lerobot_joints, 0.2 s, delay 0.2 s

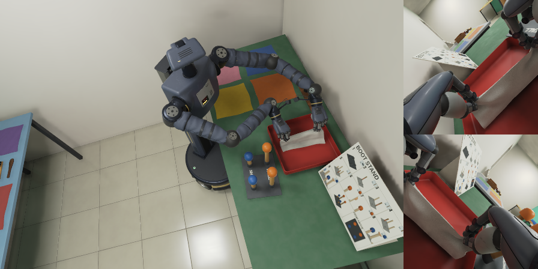R joints 69 -9 -91 72 20 -108 105, 572 74 97, 22 -20 -95, 83 -48 29, 0, tips 16 38 125, 23 50 125, 8 49 124, -10 43 56, -22 42 51. L joints 60 39 -60 64 103 -45 -53, 692 208 97, 22 -19 -95, -54 79 -29, 0, tips 13 -39 125, 24 -47 125, 7 -50 126, -10 -43 56, -22 -42 50. Torso joints 696. Base. Camera 849 -659 1489, -44 32 -84, 80 56 -21
{"right_j1.pos": 69.5, "right_j2.pos": -9.3, "right_j3.pos": -91.1, "right_j4.pos": 71.5, "right_j5.pos": 19.9, "right_j6.pos": -107.7, "right_j7.pos": 105.0, "right_grip.pos": 0, "right_thumb_x.pos": 15.8, "right_thumb_y.pos": 38.3, "right_thumb_z.pos": 124.8, "right_index_x.pos": 22.8, "right_index_y.pos": 49.7, "right_index_z.pos": 125.4, "right_middle_x.pos": 7.8, "right_middle_y.pos": 49.4, "right_middle_z.pos": 124.3, "right_ring_x.pos": -10.0, "right_ring_y.pos": 43.3, "right_ring_z.pos": 55.6, "right_little_x.pos": -21.9, "right_little_y.pos": 42.0, "right_little_z.pos": 50.7, "left_j1.pos": 60.1, "left_j2.pos": 39.4, "left_j3.pos": -60.4, "left_j4.pos": 64.1, "left_j5.pos": 102.7, "left_j6.pos": -45.4, "left_j7.pos": -53.3, "left_grip.pos": 0, "left_thumb_x.pos": 13.5, "left_thumb_y.pos": -38.6, "left_thumb_z.pos": 125.3, "left_index_x.pos": 24.0, "left_index_y.pos": -47.3, "left_index_z.pos": 124.7, "left_middle_x.pos": 7.2, "left_middle_y.pos": -49.9, "left_middle_z.pos": 126.4, "left_ring_x.pos": -9.9, "left_ring_y.pos": -43.0, "left_ring_z.pos": 55.9, "left_little_x.pos": -21.8, "left_little_y.pos": -41.6, "left_little_z.pos": 50.4, "t1.pos": 696.5, "forward.pos": 0.0, "left.pos": 0.0, "turn_left.pos": 0.0}

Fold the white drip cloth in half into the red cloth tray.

{"right_j1.pos": 72.8, "right_j2.pos": -5.6, "right_j3.pos": -90.9, "right_j4.pos": 73.3, "right_j5.pos": 21.2, "right_j6.pos": -106.0, "right_j7.pos": 102.7, "right_grip.pos": 0, "right_thumb_x.pos": 18.9, "right_thumb_y.pos": 70.6, "right_thumb_z.pos": 109.3, "right_index_x.pos": 19.4, "right_index_y.pos": 33.9, "right_index_z.pos": 118.6, "right_middle_x.pos": 4.8, "right_middle_y.pos": 36.7, "right_middle_z.pos": 117.3, "right_ring_x.pos": -9.7, "right_ring_y.pos": 42.8, "right_ring_z.pos": 55.8, "right_little_x.pos": -21.6, "right_little_y.pos": 42.0, "right_little_z.pos": 50.7, "left_j1.pos": 64.1, "left_j2.pos": 35.1, "left_j3.pos": -61.8, "left_j4.pos": 59.2, "left_j5.pos": 103.2, "left_j6.pos": -45.2, "left_j7.pos": -53.1, "left_grip.pos": 0, "left_thumb_x.pos": 18.7, "left_thumb_y.pos": -72.5, "left_thumb_z.pos": 109.2, "left_index_x.pos": 18.7, "left_index_y.pos": -32.8, "left_index_z.pos": 118.1, "left_middle_x.pos": 4.0, "left_middle_y.pos": -33.1, "left_middle_z.pos": 116.9, "left_ring_x.pos": -10.1, "left_ring_y.pos": -43.2, "left_ring_z.pos": 55.8, "left_little_x.pos": -21.4, "left_little_y.pos": -41.7, "left_little_z.pos": 50.4, "t1.pos": 697.1, "forward.pos": 0.0, "left.pos": 0.0, "turn_left.pos": 0.0}
